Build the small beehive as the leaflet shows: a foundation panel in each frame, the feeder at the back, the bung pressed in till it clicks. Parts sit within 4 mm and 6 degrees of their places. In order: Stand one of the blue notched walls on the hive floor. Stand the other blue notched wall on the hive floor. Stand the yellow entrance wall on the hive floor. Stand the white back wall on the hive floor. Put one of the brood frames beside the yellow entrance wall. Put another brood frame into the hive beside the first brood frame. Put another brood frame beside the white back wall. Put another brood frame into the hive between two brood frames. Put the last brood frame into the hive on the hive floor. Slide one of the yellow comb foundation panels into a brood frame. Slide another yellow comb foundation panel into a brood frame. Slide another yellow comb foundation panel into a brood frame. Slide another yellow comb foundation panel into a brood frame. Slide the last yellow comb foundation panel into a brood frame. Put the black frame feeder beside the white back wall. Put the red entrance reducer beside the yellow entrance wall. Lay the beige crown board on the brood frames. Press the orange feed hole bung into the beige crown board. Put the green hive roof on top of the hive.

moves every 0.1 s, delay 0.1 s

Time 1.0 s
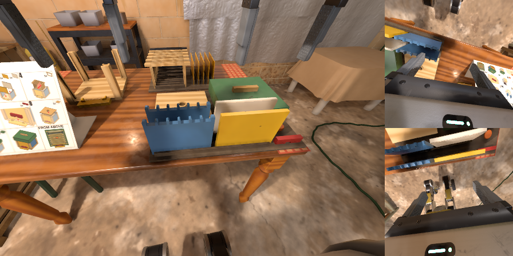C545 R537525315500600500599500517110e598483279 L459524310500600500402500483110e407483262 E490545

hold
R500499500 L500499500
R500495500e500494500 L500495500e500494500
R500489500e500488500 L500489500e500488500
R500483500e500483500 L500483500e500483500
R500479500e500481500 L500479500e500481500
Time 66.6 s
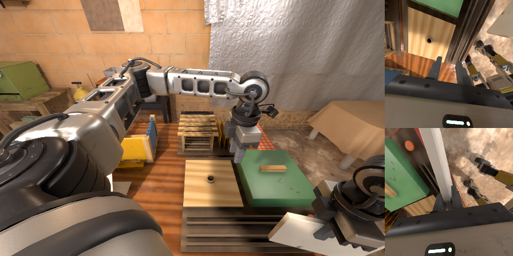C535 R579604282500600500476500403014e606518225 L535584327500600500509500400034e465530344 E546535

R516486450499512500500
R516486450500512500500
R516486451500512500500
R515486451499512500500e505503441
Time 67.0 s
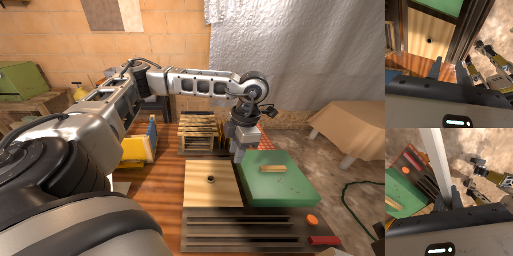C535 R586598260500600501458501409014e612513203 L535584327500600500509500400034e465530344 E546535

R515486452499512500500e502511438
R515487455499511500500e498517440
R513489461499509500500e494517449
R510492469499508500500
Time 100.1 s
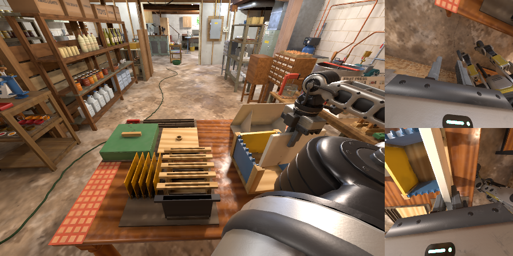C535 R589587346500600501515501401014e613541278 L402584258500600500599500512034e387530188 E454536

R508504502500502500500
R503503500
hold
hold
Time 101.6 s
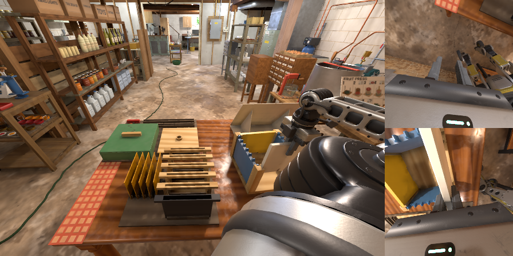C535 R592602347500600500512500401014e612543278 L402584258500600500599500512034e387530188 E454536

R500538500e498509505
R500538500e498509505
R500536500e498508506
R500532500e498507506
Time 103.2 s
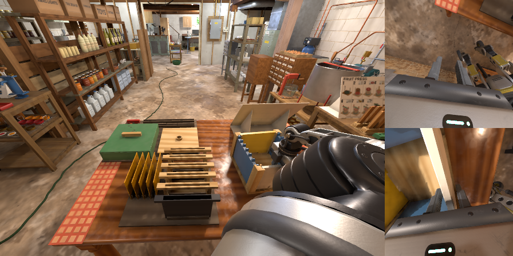C535 R593631348500600500512500401034e611550283 L402584258500600500599500512034e387530188 E454536

R500487499
R498475500500500500504e502494494
R490465498e502493494
R479461496500501500500e502492496
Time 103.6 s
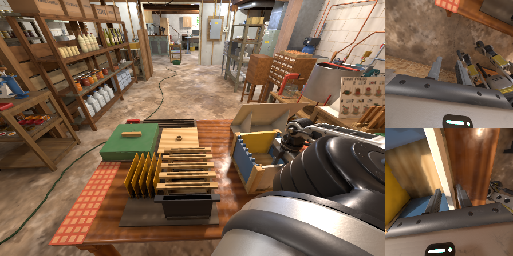C535 R592624347500600501512501401038e611549281 L402584258500600500599500512034e387530188 E454536

R467470493e501493501
R457482492499501500500e499498509
R451490492499502500500e498501515
R450495491
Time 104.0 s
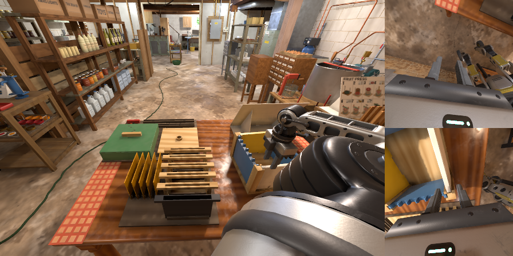C535 R576612344500600500510500401038e612546281 L402584258500600500599500512034e387530188 E454536

R450499490500501500500
R450502490500501500500e492498530
R450503491500502501500e488501534
R449503491e484498539
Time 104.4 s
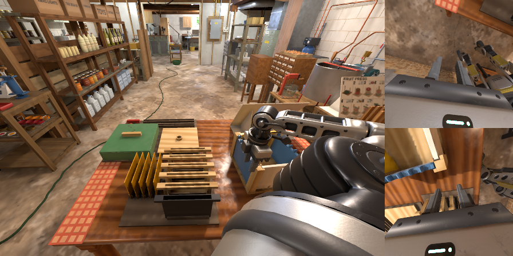C535 R554612340501600500508500400038e609546293 L402584258500600500599500512034e387530188 E454536

R450504491500501501500e480493543
R450504491500502500500e474488548
R450503491e468484550
R450504490
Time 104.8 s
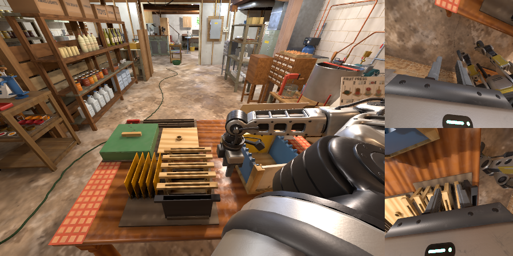C535 R532613336501600501506500400038e600543312 L402584258500600500599500512034e387530188 E454536

R450504491500502501500
R450504491
R452505491
R455505491499501501500
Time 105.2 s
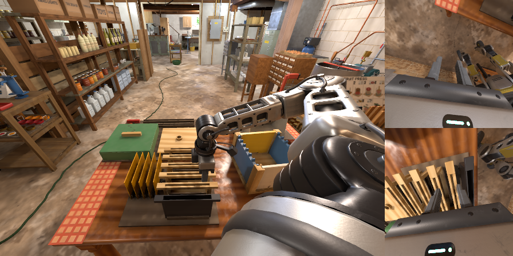C535 R510615332501600501504500400038e580536332 L402584258500600500599500512034e387530188 E454536

R462504493
R470504495500501500500
R481505497
R492506499
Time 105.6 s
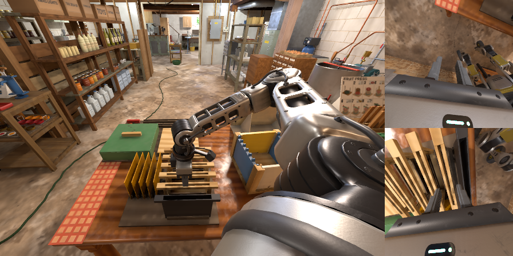C535 R494617329501600500503500400038e561534341 L402584258500600500599500512034e387530188 E454536

R498503500
R500501500
hold
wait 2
R500508501e497499501
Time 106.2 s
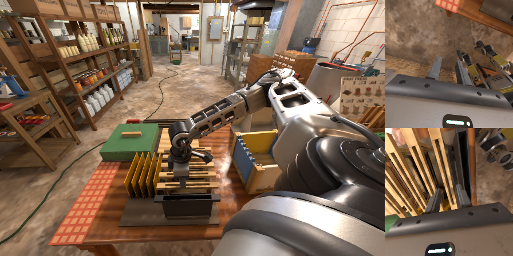C535 R493619329500600500503500400038e558535342 L402584258500600500599500512034e387530188 E454536

R500516501
R500518501500501500500
R500516500
R500511500
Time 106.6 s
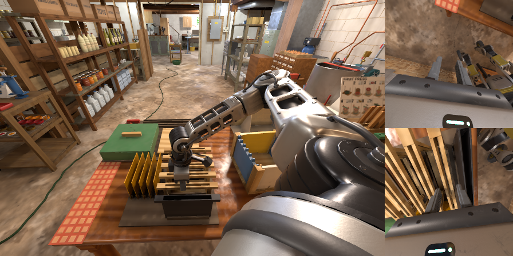C535 R493624329500600500502500400038e556536343 L402584258500600500599500512034e387530188 E454536

R500507500
hold
R500501500
R499500500500500501462
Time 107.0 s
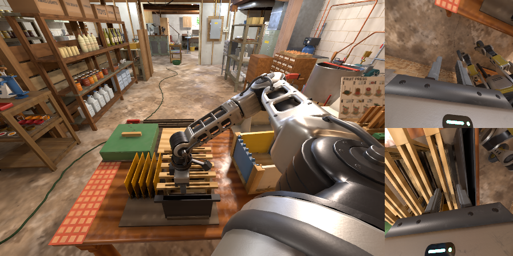C535 R493628329500600500502500400038e554538343 L402584258500600500599500512034e387530188 E454536

hold
hold
hold
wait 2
R500489500
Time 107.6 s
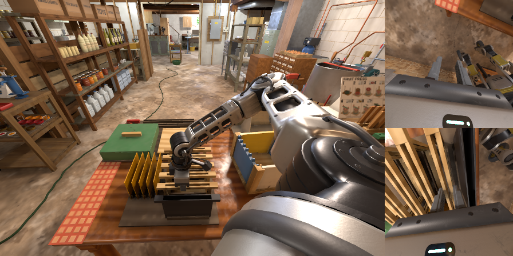C535 R493628329500600500502500400021e555538343 L402584258500600500599500512034e387530188 E454536

R500476500
R501466500
R501459500
R500453501e512482496
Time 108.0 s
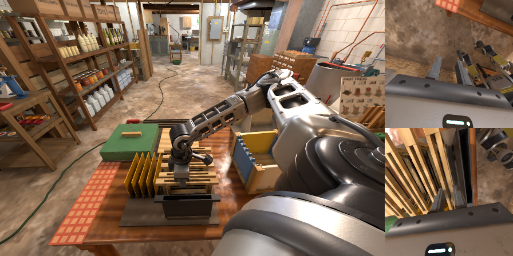C535 R493619329499600500502500400021e558535342 L402584258500600500599500512034e387530188 E454536

R502450502500500499500
R509451506
R518456512500499499500
R528464519
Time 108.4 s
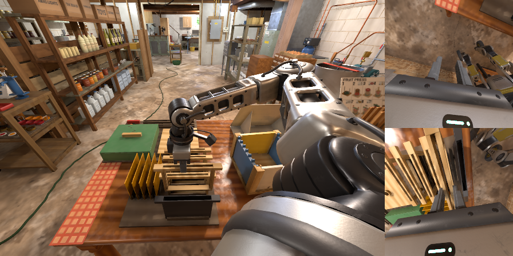C535 R495599330500600500502500400021e565529339 L402585258500600500599500512034e387531188 E454536

R536473525500499500500
R540481528500499500500
R542487529
R543492530500499499500e528519478
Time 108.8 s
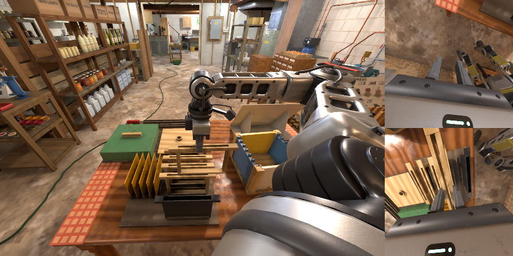C535 R509585340499600500504500400021e581533331 L402585258500600500599500512034e387531188 E454536

R544495531500498499500e524519478
R545498531e519517480
R544500531e515515483
R544501531500499499500e512510486
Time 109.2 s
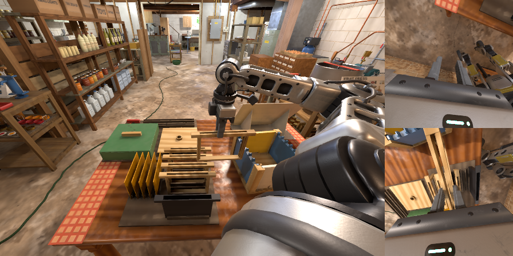C535 R528581353500600500506500400021e592539322 L402583258500600500599500512034e387530188 E454536

R545501531e510506488
R545501531501499499500e507505491
R545500531501498500500e504505494
R544500531e502502497
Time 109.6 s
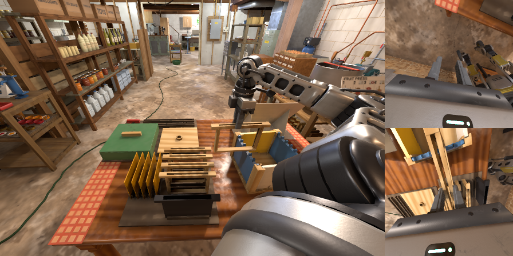C535 R548581366500600499507499400021e597543316 L402583258500600500599500512034e387530188 E454536

R544501531501499499500e500499500
R545501531e497496505
R544500531501499499500e495493508
R543500531e492494510
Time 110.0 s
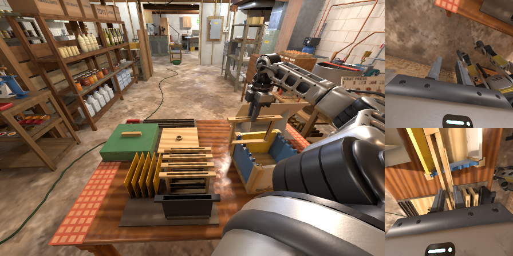C535 R567582380499600500509500400021e597543316 L402584258500600500599500512034e387530188 E454536

R541500529501499499500
R535500525
R528501520500499498500
R518503513
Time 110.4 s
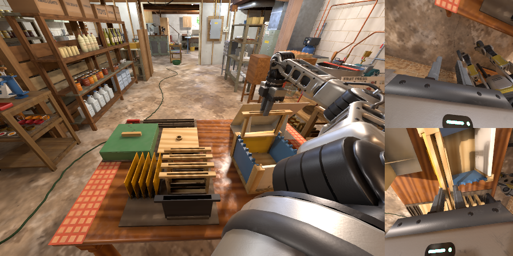C535 R584582391499600500511500401021e593539321 L402584258500600500599500512034e387530188 E454536

R509505507
R504504503501500499500
R501501501
hold
